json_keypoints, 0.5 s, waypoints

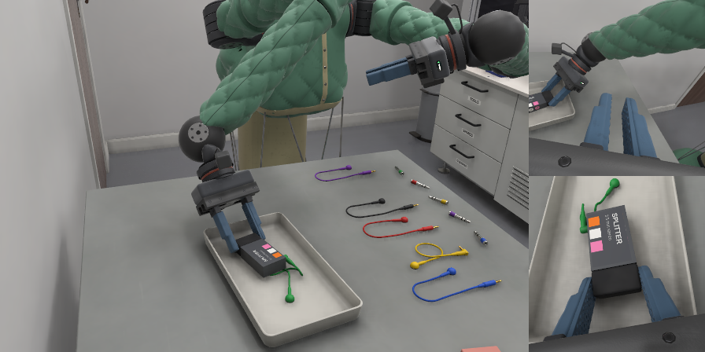R 840 -477 22, 70 14 -70, 21 -98 1, 46. L 801 -210 282, -49 -80 -35, -85 52 1, 13. Camera 1528 -729 526, -82 34 -46, 39 92 0
{"right": {"points": [755.5, -494.3, 105.6, 832.7, -444.6, 21.5, 846.4, -509.5, 21.9]}, "left": {"points": [860.7, -115.1, 324.2, 787.2, -201.7, 282.1, 815.7, -219.3, 281.8]}}

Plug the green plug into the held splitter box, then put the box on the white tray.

{"right": {"points": [756.1, -494.4, 104.5, 830.7, -435.5, 19.8, 848.4, -518.7, 20.2]}, "left": {"points": [860.7, -115.0, 324.3, 787.2, -201.7, 282.1, 815.7, -219.2, 281.8]}}
